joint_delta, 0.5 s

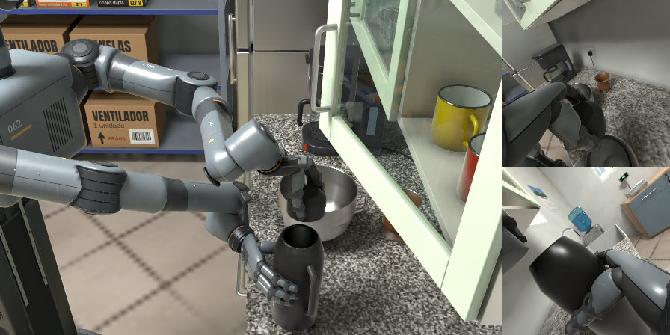R joints 84 -1 -106 48 -159 88 24, 702 39 139, 97 15 -17, 16 -99 1, 96, tips 17 -16 121, 30 112 119, 6 108 124, -18 110 120. L joints 78 25 -63 71 42 -115 141, 700 96 283, 31 -1 -95, -6 -100 -1, 71, tips 16 -7 124, 28 -92 126, 6 -95 125, -17 -91 121. Torso joints 760. Camera 912 -745 963, -31 76 -57, 93 37 -1

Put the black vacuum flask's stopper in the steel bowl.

R541514451576564535546500t500482488i502518487m500520486r498518488 L429643515599535506431485t504458491i499519501m500519498r500500500
